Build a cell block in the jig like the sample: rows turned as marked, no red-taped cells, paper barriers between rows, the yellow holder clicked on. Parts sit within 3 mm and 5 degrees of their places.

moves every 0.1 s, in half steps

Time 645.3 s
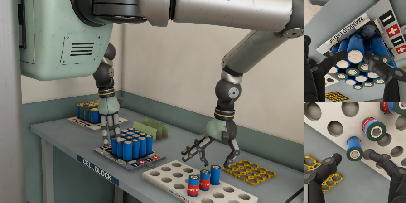C514 R555604480496600500400496503046t500467645i523603629m500531646r477603629e569492418 L468604531519598497496504600025t500522645i523420645m500479646r477420645e404502577

L496504499
L491500499502500501500
L495500497501500506500
L505500496502500511500
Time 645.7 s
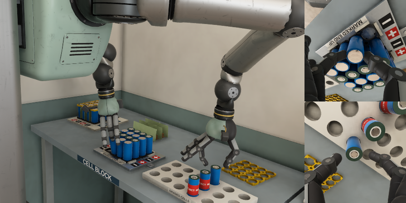C514 R554603480496600500400496503046t500467645i523603629m500531646r477603629e569492418 L467605531516599498496503600025t500522645i523420645m500479646r477420645e405502577

L512500496504498517500
L515500495504498519500
L508498495
L502496497502500504500
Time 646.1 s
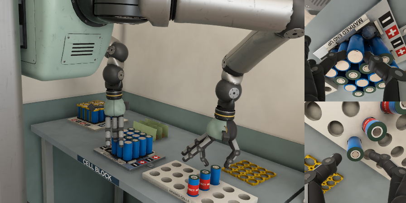C514 R555604480496600500400496503046t500467645i523603629m500531646r477603629e569492418 L470605530506600500494500600025t500522645i523420645m500479646r477420645e417502575

L497498498
hold
hold
L498498499
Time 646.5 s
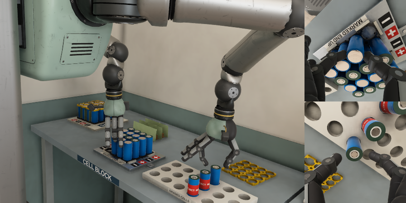C514 R554603480496600500400496503046t500467645i523603629m500531646r477603629e569492418 L470605530505600501495499600025t500522645i523420645m500479646r477420645e418502575

R498504499t500504500m500497500 Lt500487495m500521492
R497512498499500497500t500505500m500495500 L498498496t500501500m500501500
R497514498t500505500 Lm500499500
R498510499t500505500m500495500 L498496496
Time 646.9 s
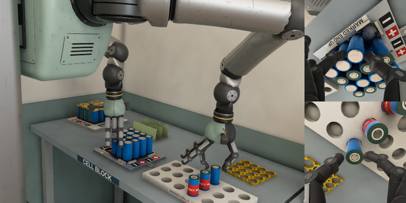C514 R554606480497600500400497503038t500471645i523603629m500527646r477603629e569493419 L470605530505600501495500600030t500524645i523420645m500477647r477420645e418502575

R498504499t500505500m500495500 L498494496t500500499
Rt500505500m500495500 L498488499t500501500m500500499
Rt500505500m500495500 L497476501t500505500i500499499m500496500r500499499
Rt500502500m500495500 L497458501t500509500i500488493m500491500r500488493
